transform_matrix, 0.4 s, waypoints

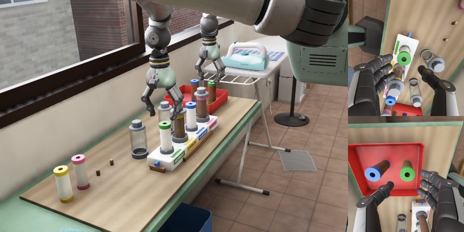R 562 -382 964, 0 1 -100, -100 -6 0, 58, tips 0 -36 145, 23 37 147, 0 39 147, -23 32 146. L 497 127 1007, -1 3 -100, 98 22 -1, 57, tips 0 36 145, 23 -37 147, 0 -39 147, -23 -31 146. Base. Camera -43 979 1424, 47 -79 -39, -87 -49 -6
right matrix: 0.055 -0.998 0.002 0.562 -0.998 -0.055 0.008 -0.382 -0.008 -0.003 -1.000 0.964; gripper: 0.058; thumb: 0.000 -0.036 0.145; index: 0.023 0.037 0.147; middle: 0.000 0.039 0.147; ring: -0.023 0.032 0.146
left matrix: -0.216 0.976 -0.014 0.497 0.976 0.217 0.031 0.127 0.033 -0.007 -0.999 1.007; gripper: 0.057; thumb: 0.000 0.036 0.145; index: 0.023 -0.037 0.147; middle: 0.000 -0.039 0.147; ring: -0.023 -0.031 0.146
base: 0.000 0.000 0.000

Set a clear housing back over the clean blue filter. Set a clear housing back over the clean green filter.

right matrix: 0.519 -0.855 0.002 0.571 -0.855 -0.519 -0.002 -0.291 0.002 -0.001 -1.000 0.997; gripper: 0.085; thumb: 0.000 -0.051 0.145; index: 0.023 0.050 0.147; middle: 0.000 0.052 0.147; ring: -0.023 0.049 0.147
left matrix: -0.864 0.504 -0.008 0.556 0.503 0.864 0.017 0.132 0.016 0.011 -1.000 1.040; gripper: 0.084; thumb: 0.000 0.050 0.145; index: 0.023 -0.049 0.147; middle: 0.000 -0.051 0.147; ring: -0.023 -0.048 0.147
